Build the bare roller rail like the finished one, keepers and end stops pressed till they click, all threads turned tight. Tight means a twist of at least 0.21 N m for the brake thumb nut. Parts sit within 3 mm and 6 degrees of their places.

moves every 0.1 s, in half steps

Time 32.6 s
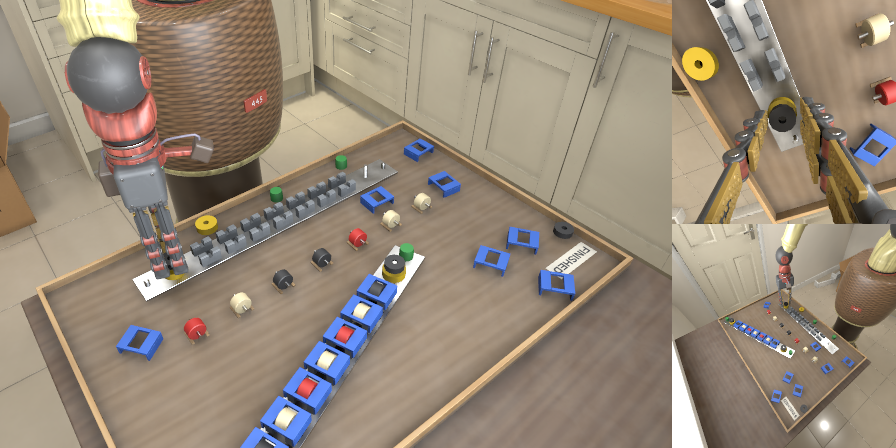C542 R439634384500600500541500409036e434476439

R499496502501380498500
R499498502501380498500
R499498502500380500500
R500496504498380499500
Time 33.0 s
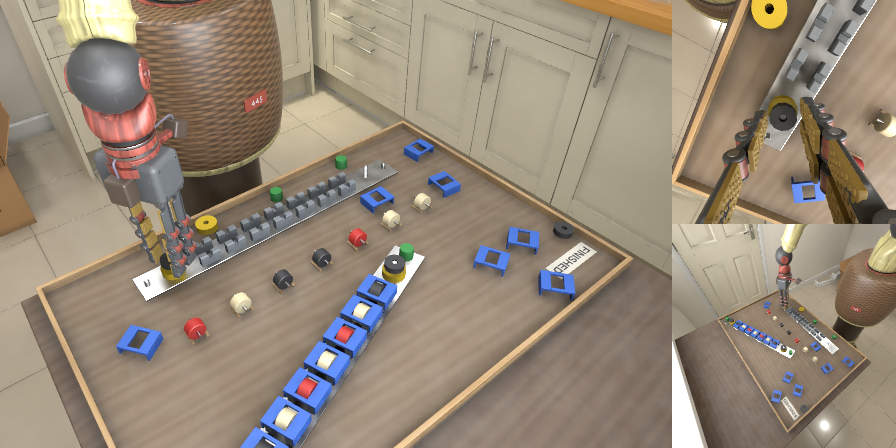C542 R439634384500600500597500476036e433476439

R501496503498382499500
R498496504500382500500
R499496502500380500500
R499496502500380500500
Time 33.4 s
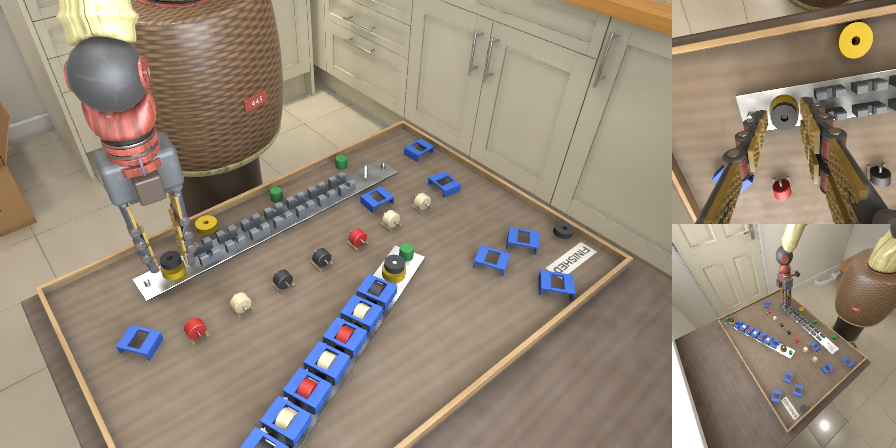C542 R439634384500600500580500560036e433475439

R501498503500380500500
R501498503500380500500
R501496503500380500500
R499496502500382500500
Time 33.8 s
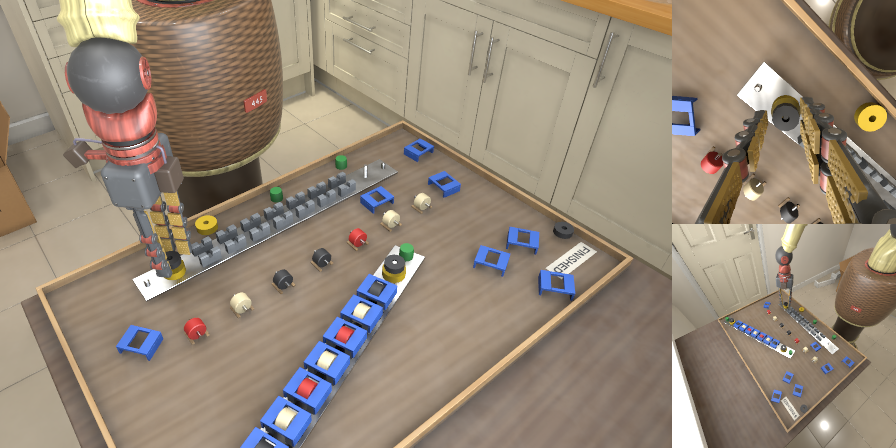C542 R439634384500600500502500600036e434476439

R499496502500382500500
R500496504501380498500
R500496504501386498482
R499496502498414499500
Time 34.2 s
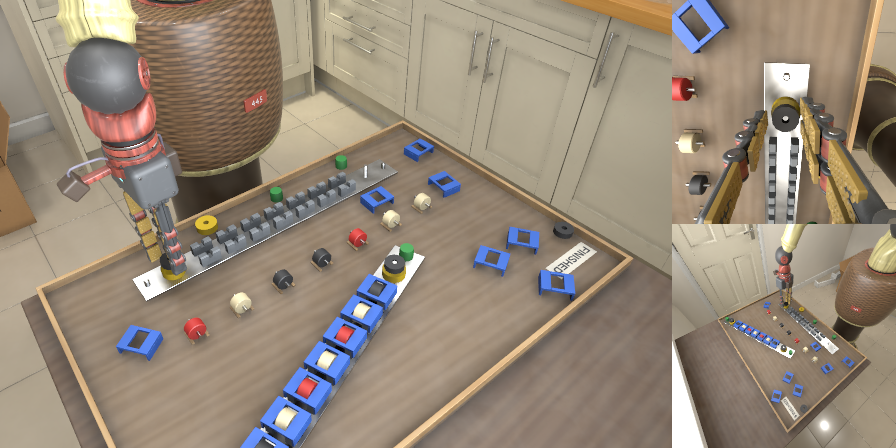C542 R439634384500600500427500568036e433476439

R499496502498446499500
R500496504500474500500
R500498504500496500500
R501498503500532500500
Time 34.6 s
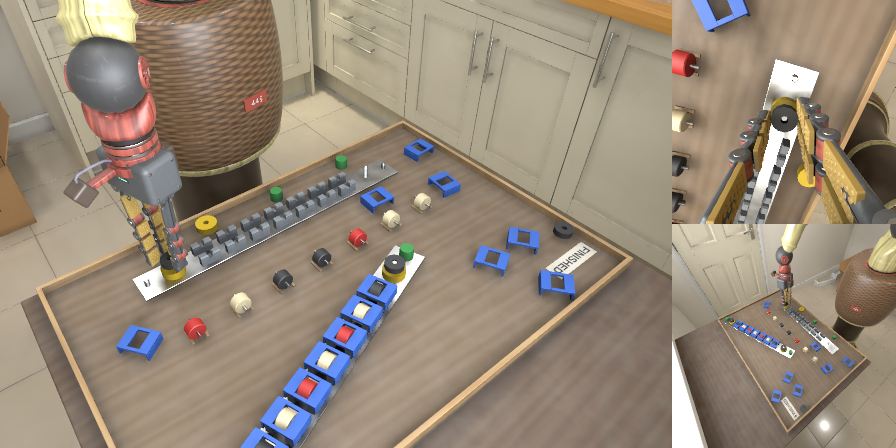C542 R439634384500600500418500557028e433475439

R502496501500566500500
R502496501500594500500
R500496500499612502500
R502496501499620502500
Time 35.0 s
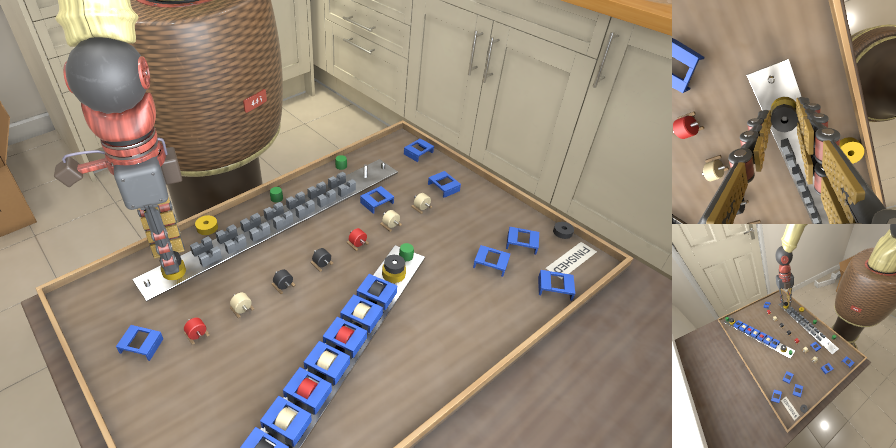C542 R439634384500600500476500597027e433476439

R502496501500622500500
R502496501500622500500
R500496500500622500500
R500496500500620500500
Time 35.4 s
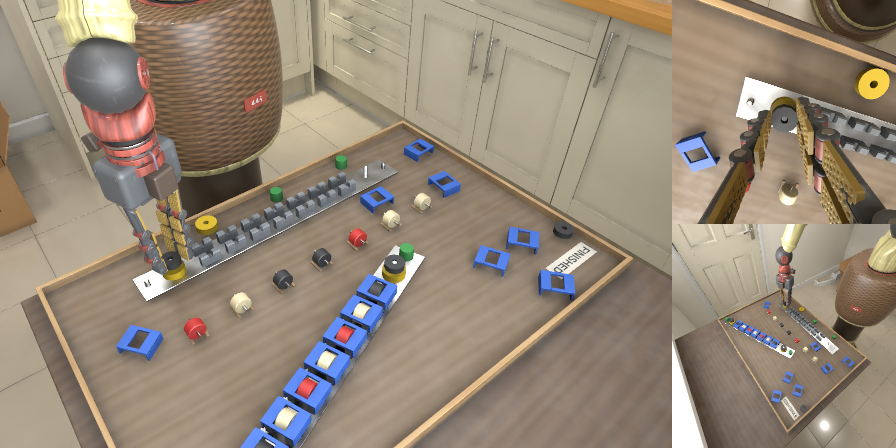C542 R439634384500600500561500579027e433476439

R502496501499620502500
R502496501499622502500
R500496500497622501500
R500496500497622501500
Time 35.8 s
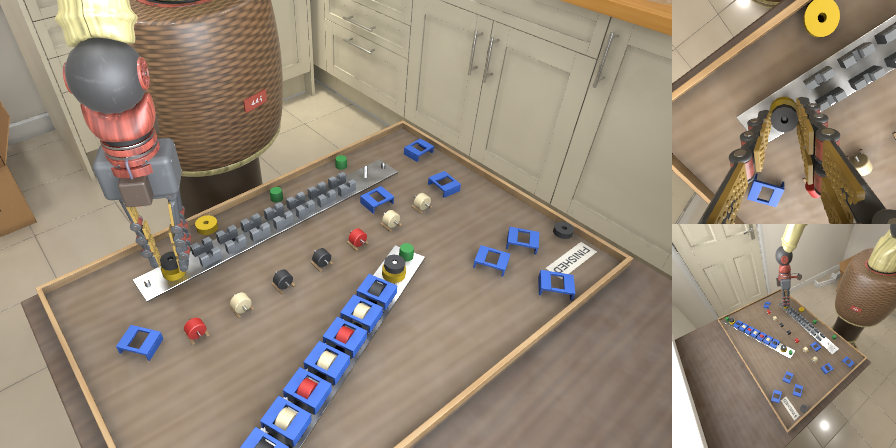C542 R439634384500600500600500502027e433476439

R500496500499620502500
R500496500499620502500
R500496500499620502500
R500498500499620502500
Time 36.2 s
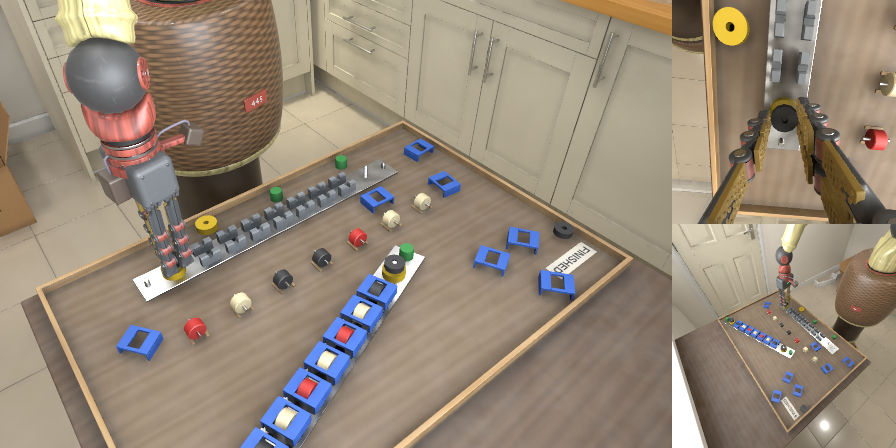C542 R439634384500600500564500423027e433476438

R499498502499620502500
R499498502499620502500
R499498502499620502500
R500498500499620502500
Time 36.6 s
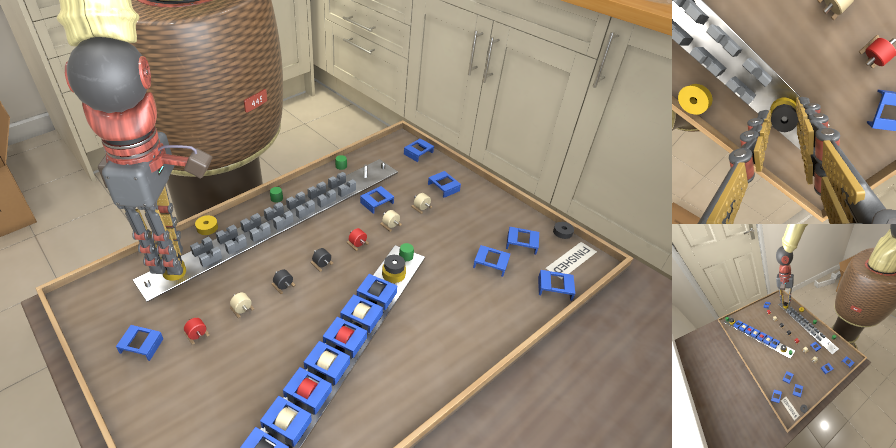C542 R439634384500600499480499402027e433476439

R500496500502620501500
R500496500500620500500
R499496502500614500500
R499496502500588500500
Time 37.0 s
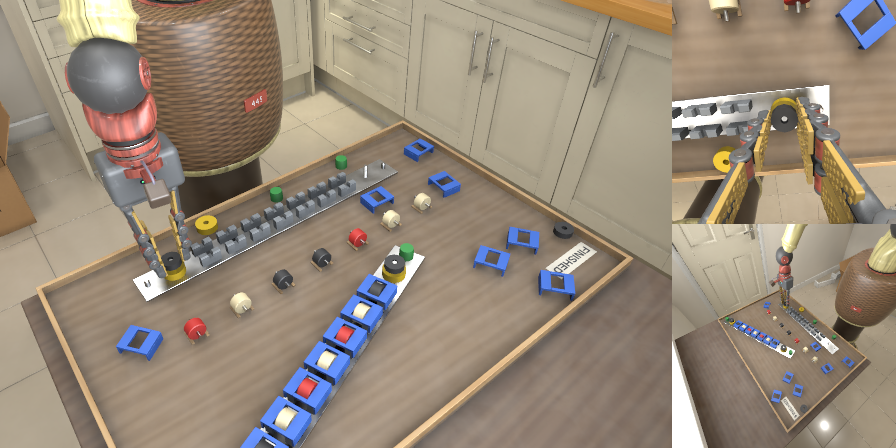C542 R439634384500600500413500450027e433476439

R499496502500554500500
R499496502500526500500
hold
hold
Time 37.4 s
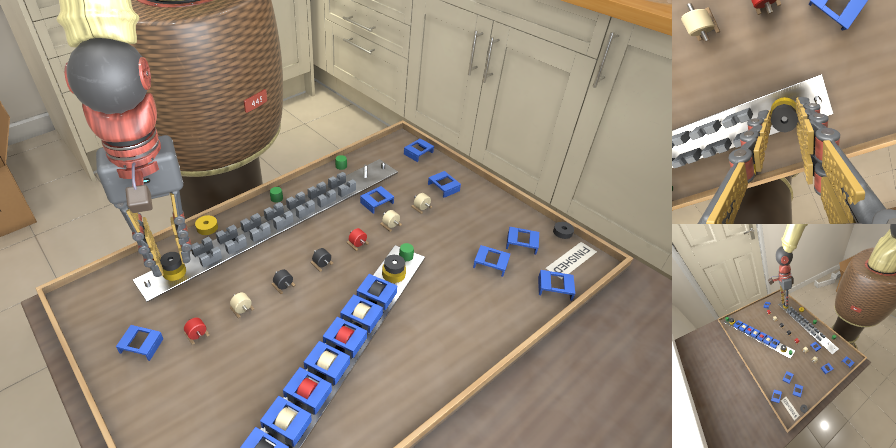C542 R439634384500600500406500466027e433476439

R499496502500506500510
R499498502500510500508
R499498502500508500500
R499496502500498500500
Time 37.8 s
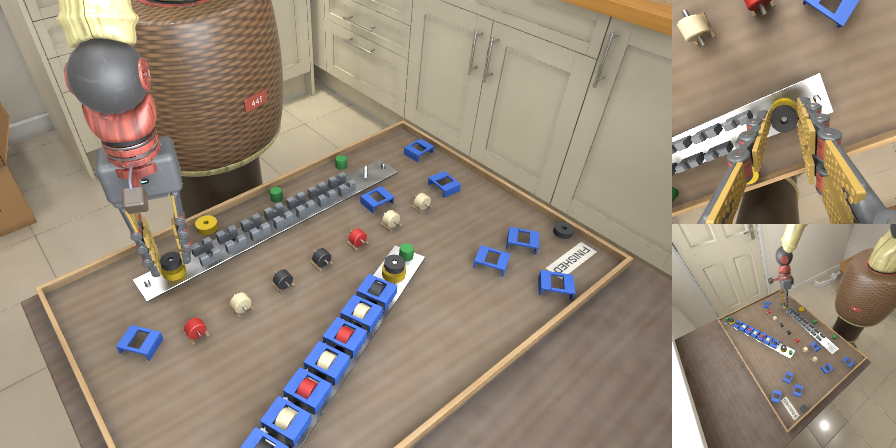C542 R439634384500600500404500471033e433476438

R501496503500466500500
R500496504500434500500
R500496504500406500500
R500496504500388500500
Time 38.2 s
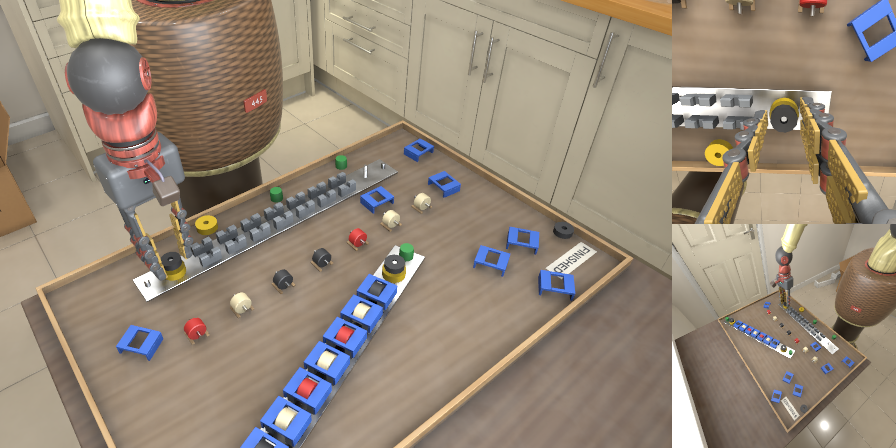C542 R439634384500600500434500425035e434476438

R498496504498382499500
R498496504499382497500
R498496504501380498500
R499496502500380500500
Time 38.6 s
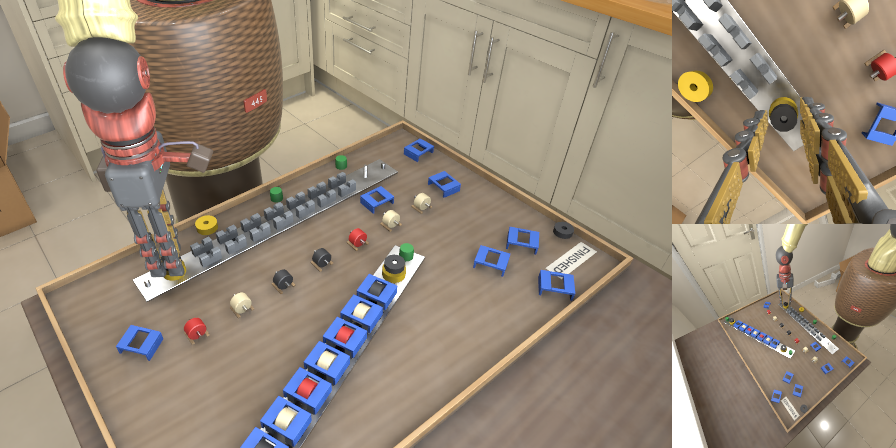C542 R439634384500600500517500402035e433475439

R499496502500380500500
R499496502500380500500
R499498502500382500500
R501498503500382500500
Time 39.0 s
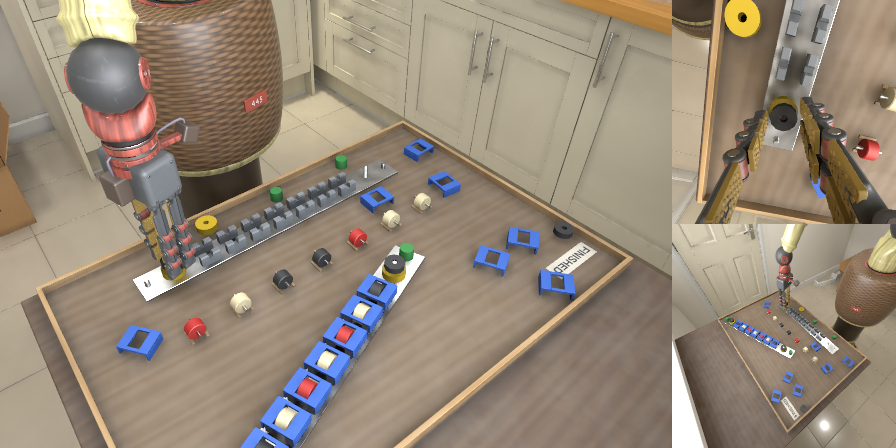C542 R439634384500600500588500452035e433476439

R501496503500380500500
R499496502501380498500
R499496502501380498500
R499496502498380499500
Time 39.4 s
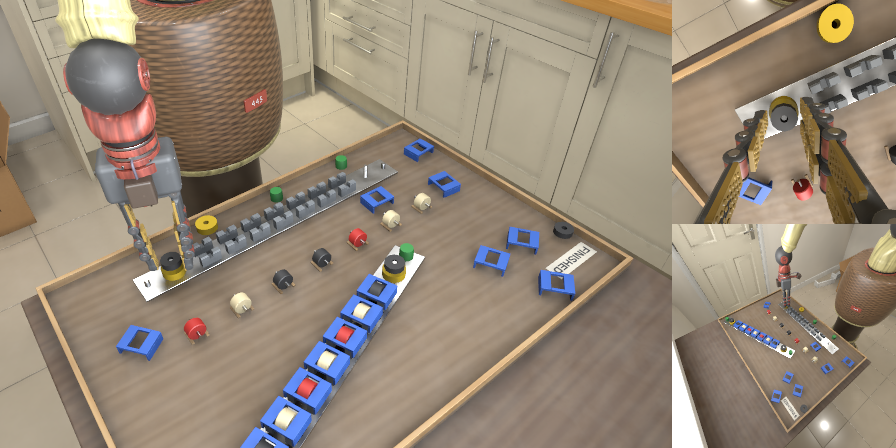C542 R439634384500600500592500539035e433476438

R499496502498380499500
R500496504500382500500
R500496504500382500500
R501496503500380500500
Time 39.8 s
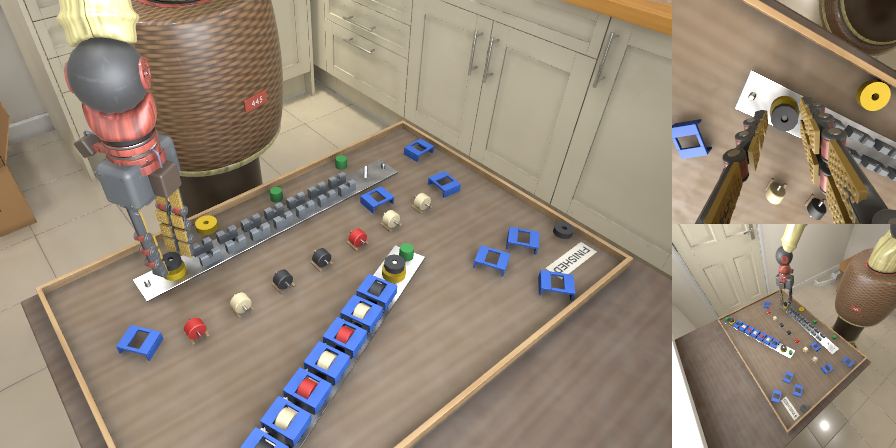C542 R439634384500600500538500592035e433475439

R499498502500380500500
R499498502500380500500
R501496503501380498500
R501496503501386498482
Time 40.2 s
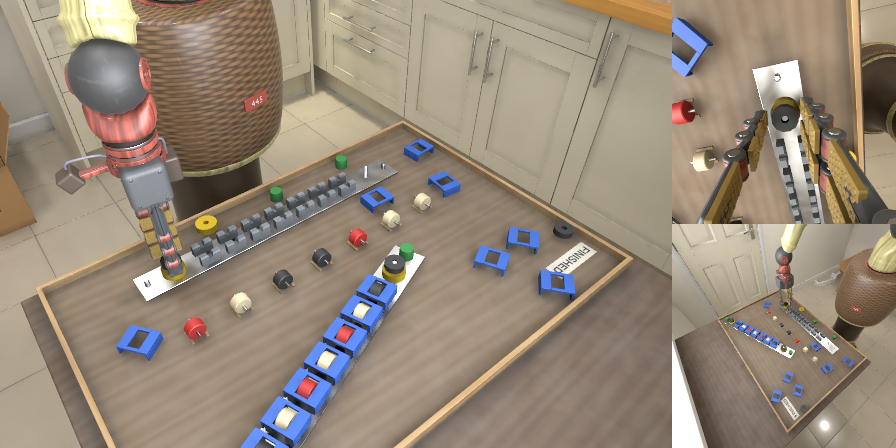C542 R439634384500600501442499582035e434476438

R499496502498414499500
R499496502498446499500
R500496504500474500500
R500496504500498500500
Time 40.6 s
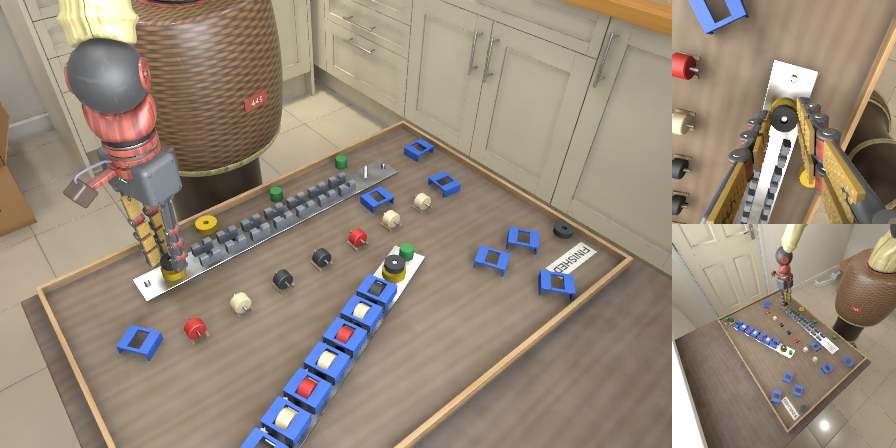C542 R439634384500600500418500557028e434476438

R501496503500532500500
R501496503500566500500
R501496503500594500500
R501496503500610500500
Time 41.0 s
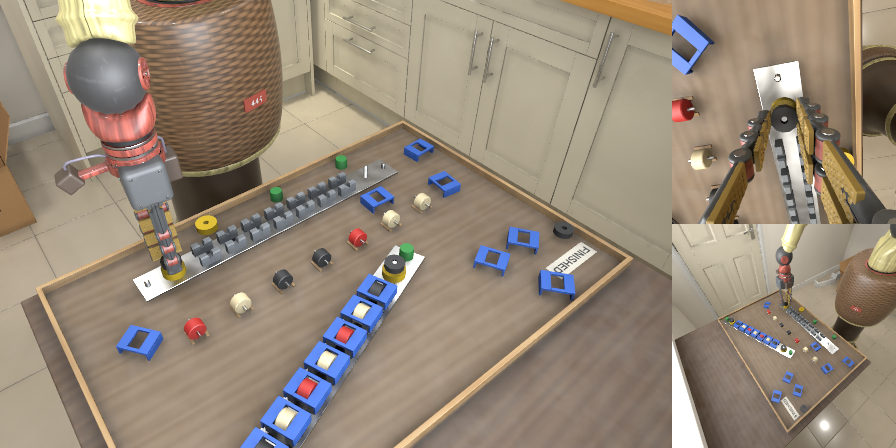C542 R439634384500600500449500586028e433476438

R501496503500618500500
R501496503499620502500
R502496501499620502500
R502496501500618500500
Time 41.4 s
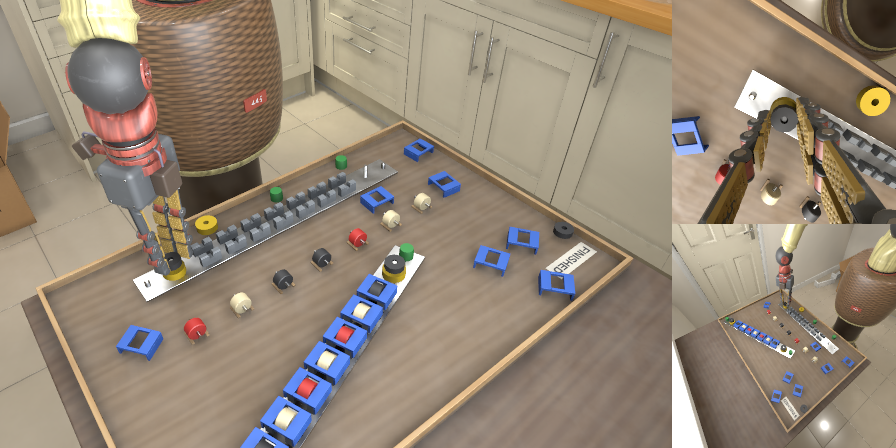C542 R439634384499600500534500594027e434476438

R500496500498618499500
R499496502498620499500
R499496502500620500500
R499496502500618500500
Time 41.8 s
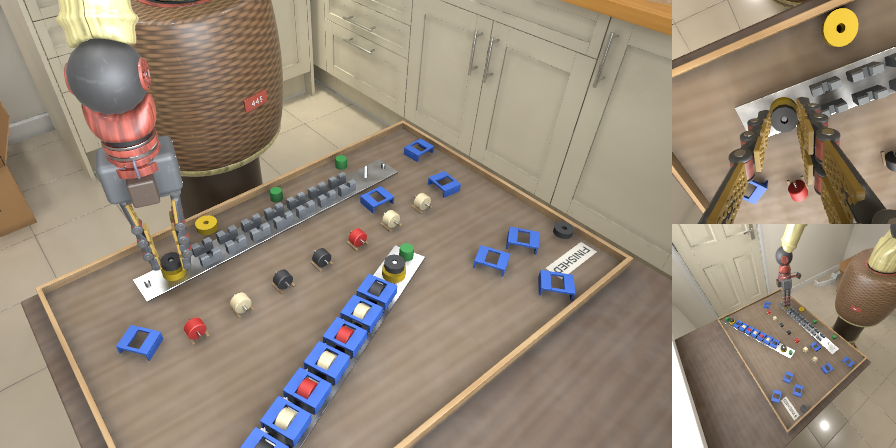C542 R439634384500600500597500523027e433476438

R499496502499618502500
R499496502499618502500
R499496502499618502500
R499496502499618502500
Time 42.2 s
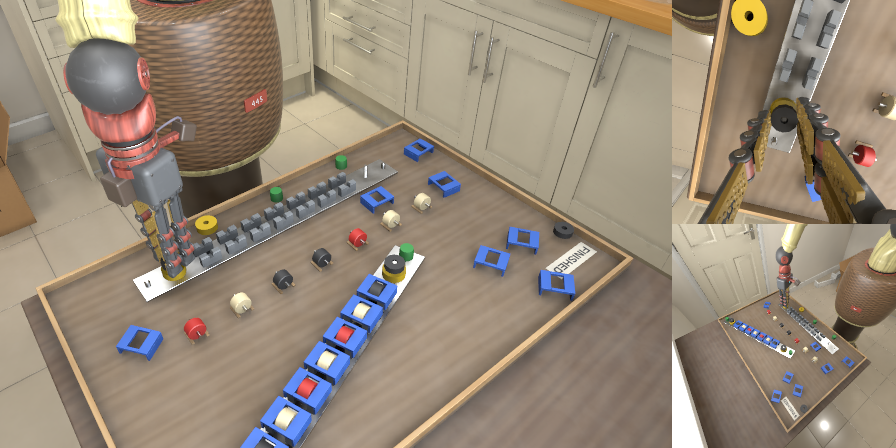C542 R439634384501600500579500439027e433476438

R499496502499618502500
R499496502499618502500
R499496502501618503500
R499496502501618503500
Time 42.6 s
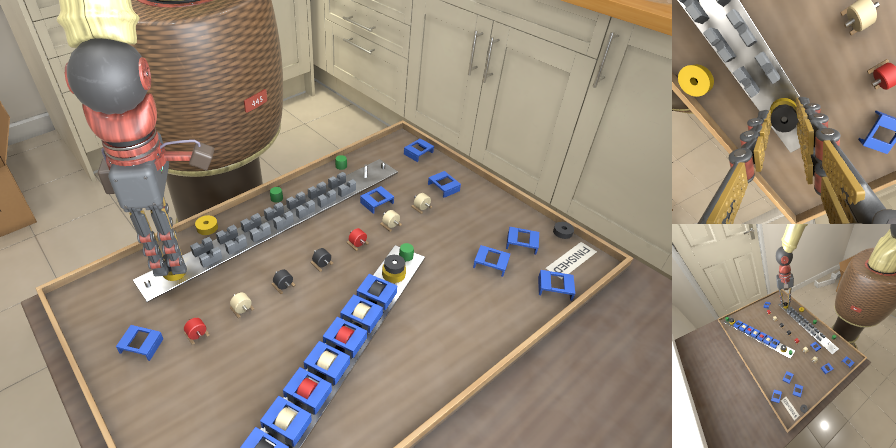C542 R440634384500600500514500401027e433476438

R499496502499618502500
R498496504500618500500
R499496502500618500500
R498496504500612500500
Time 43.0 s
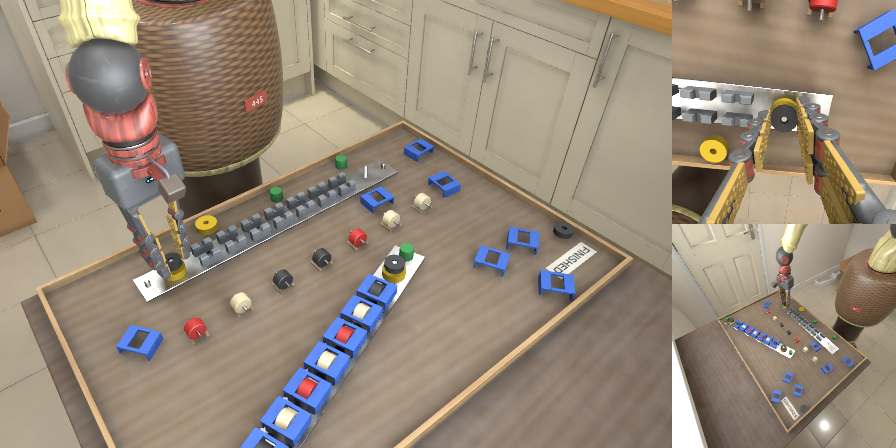C542 R440634384500600500425500434027e433476438

R498496504500584500500
R498496504500554500500
R498496504500526500500
hold
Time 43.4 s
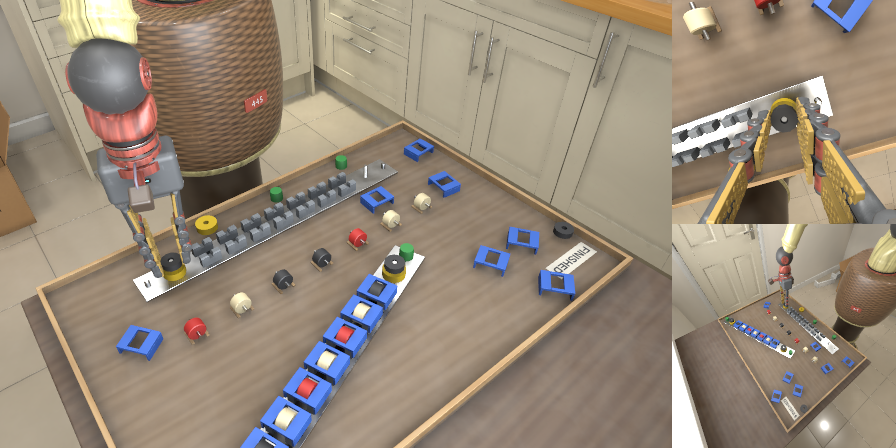C542 R439634384500600499407500464027e433476439

hold
R498496504502506501510
R498496504502510501508
R498496504500506500500
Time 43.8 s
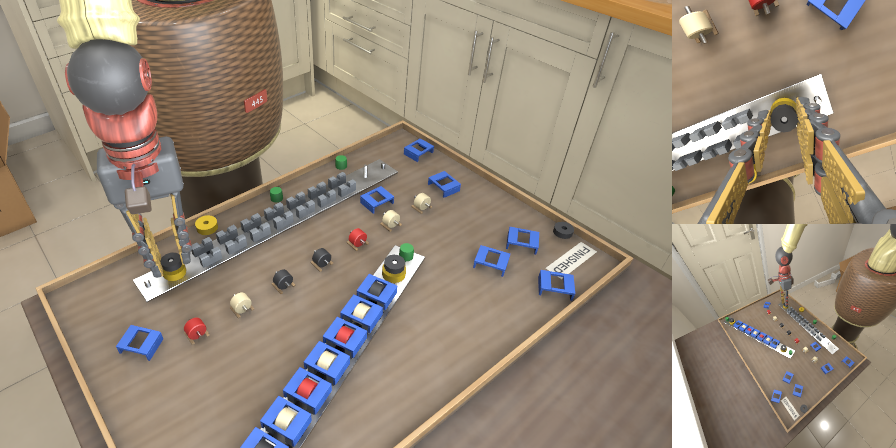C542 R439634384500600500405500468027e433476438

R498496504500496500500
R498496504500468500500
R501496503500434500500
R501496503500406500500
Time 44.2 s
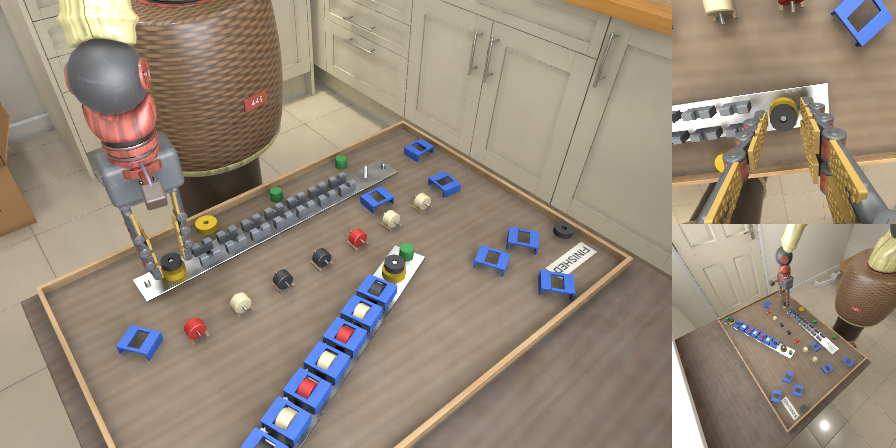C542 R439634384500600500421500439036e433476438

R501496503500388500500
R500496504500382500500
R498496504501382498500
R498496504501380498500
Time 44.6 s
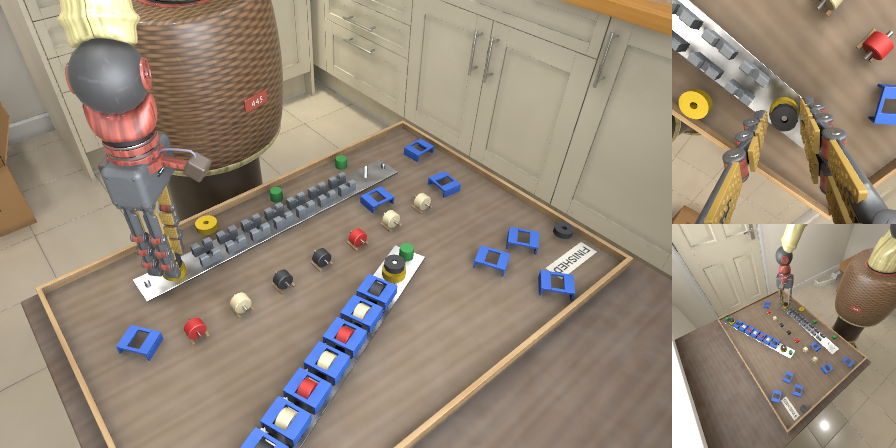C542 R439634384500600500497500400036e434476438

R499496502498380499500
R499496502498380499500
R498498504500380500500
R498498504500382500500
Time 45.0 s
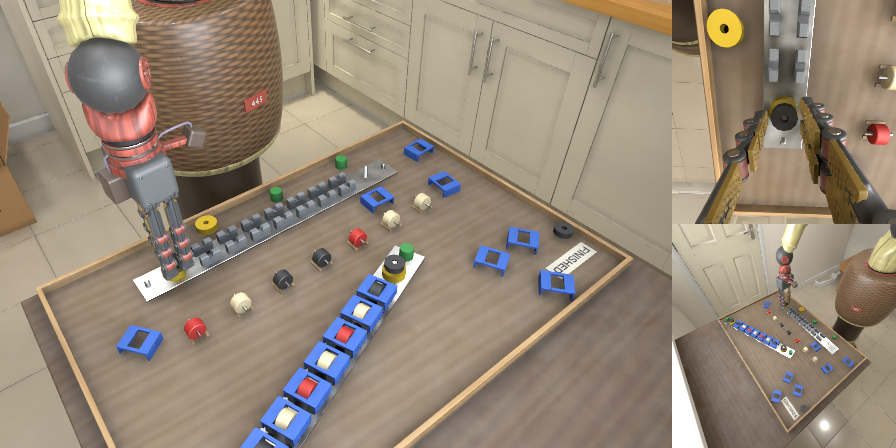C542 R439634384500600500576500435036e433475439

R501496503500382500500
R501496503500380500500
R499496502500380500500
R499496502500380500500
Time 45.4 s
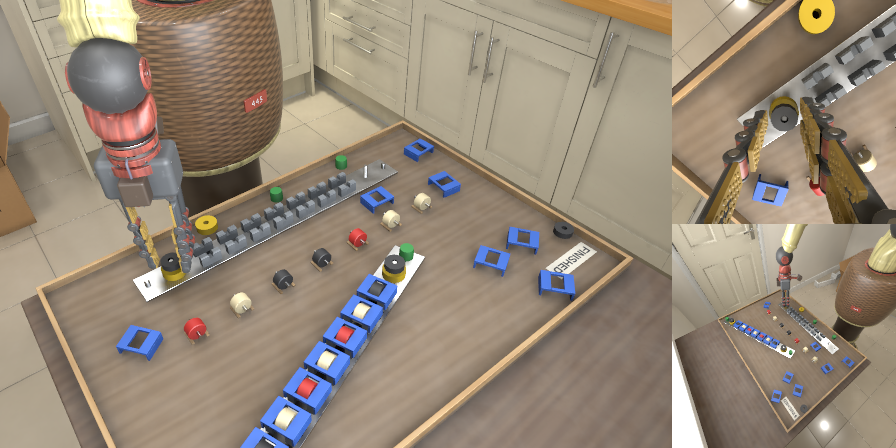C542 R439634384500600500598500519036e433475439

R499496502500380500500
R501498503500380500500
R501496503500382500500
R499496502500382500500
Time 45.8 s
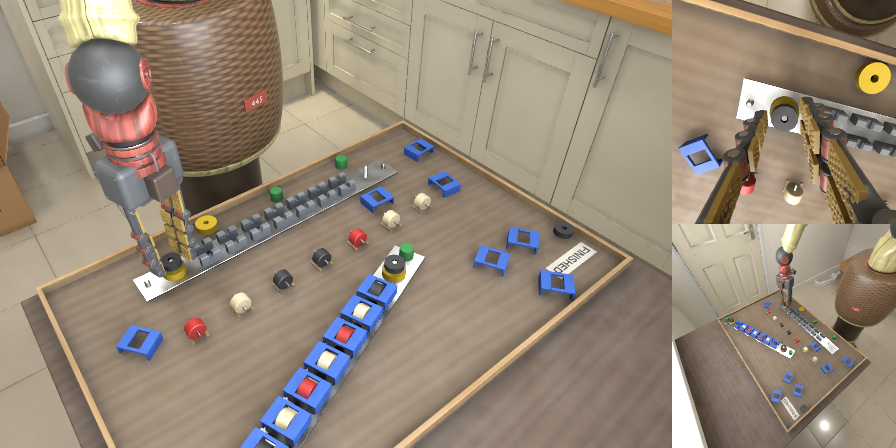C542 R439634384500600500547500588036e434476438

R499496502500380500500
R501496503500380500500
R501496503500386500482
R500496504500414500500
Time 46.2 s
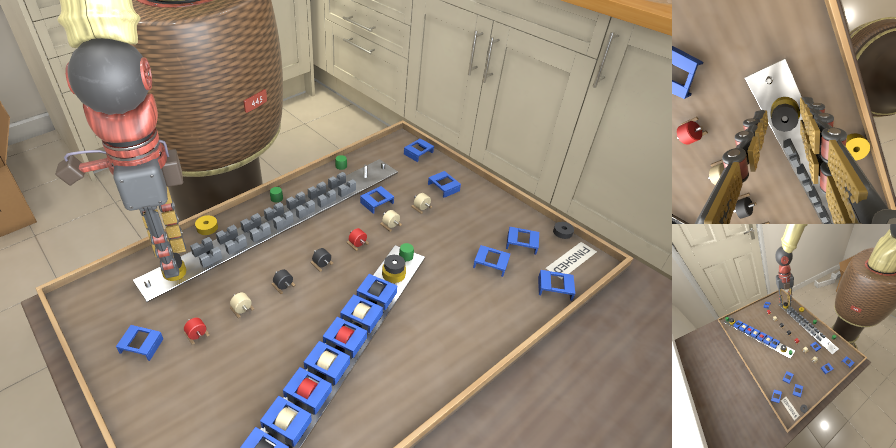C542 R439634384500600500464500593036e434476438

R498496504500446500500
R499496502500474500500
R499496502500496500500
R501498503500532500500
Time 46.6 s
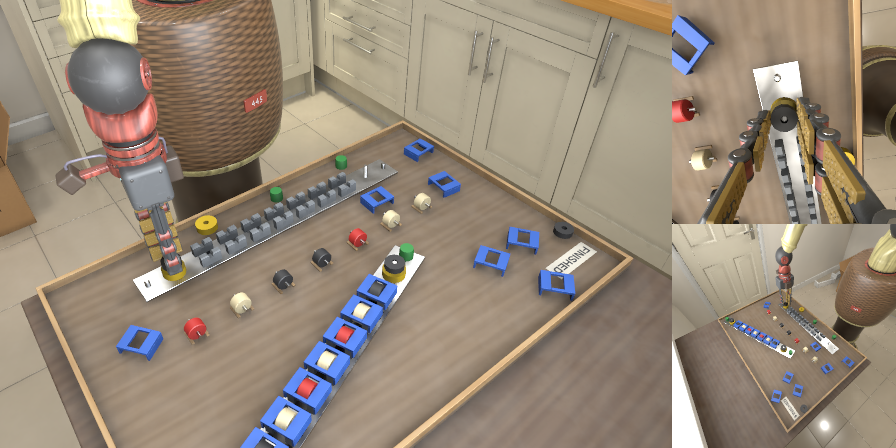C542 R439634384499600500449500586028e434476438

R501496503500566500500
R499496502498594499500
R499496502498610499500
R499496502500616500500
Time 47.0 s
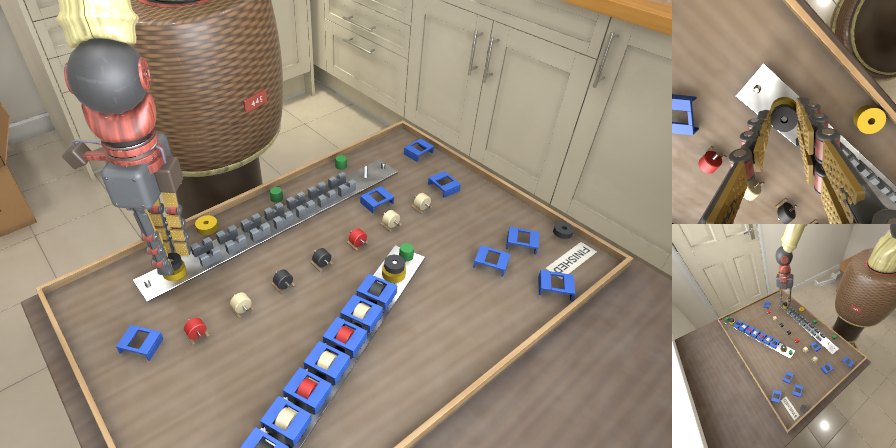C542 R439634384500600500522500598027e433476438

R499496502500618500500
R499496502500620500500
R499496502499620502500
R499496502499618502500
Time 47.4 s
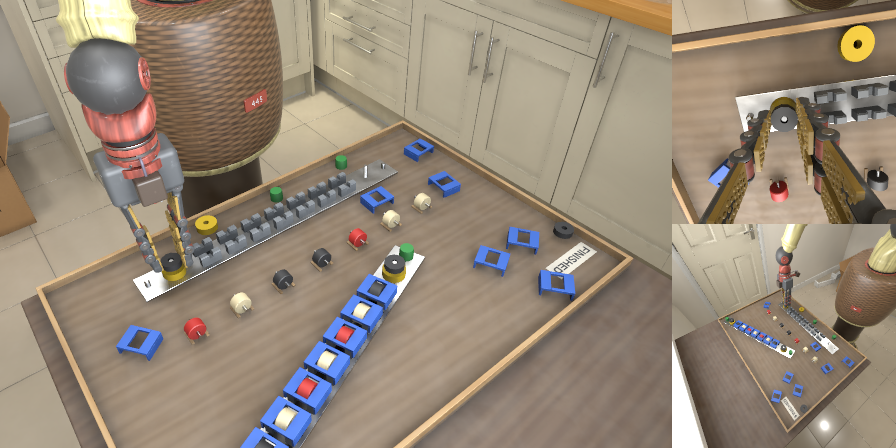C542 R439634384500600500590500544027e433476438

R499498502499618502500
R499498502499618502500
R499498502499618502500
R499496502499618502500
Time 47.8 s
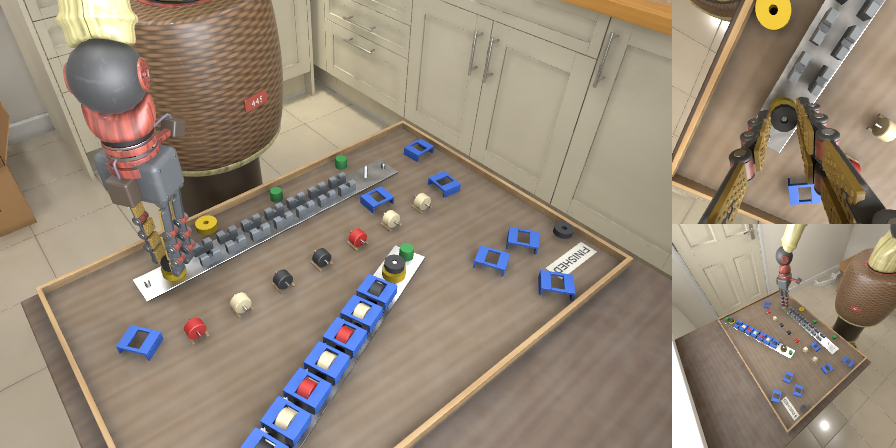C542 R439634384501600500591500458027e433476438

R499496502499618502500
R499496502499618502500
R499498502499618502500
R499498502501618503500
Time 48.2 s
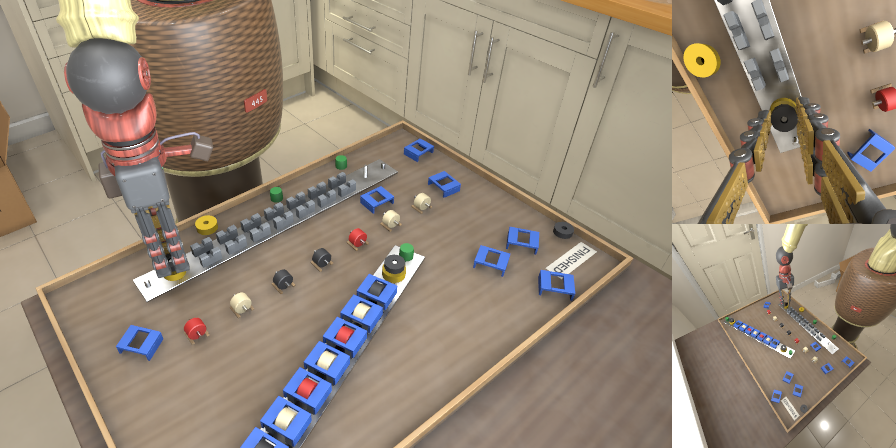C542 R439634384500600500525499403027e433476438

R499496502501618503500
R499498502500618500500
R498498504500618500500
R499496502502618501500
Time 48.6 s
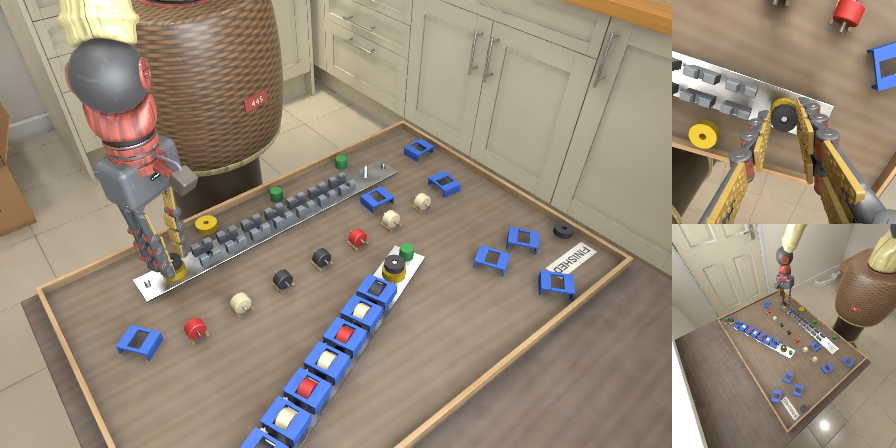C542 R439634384500600499441500419027e433476438

R499496502502612501500
R498496504500586500500
R498496504500554500500
R498496504500526500500
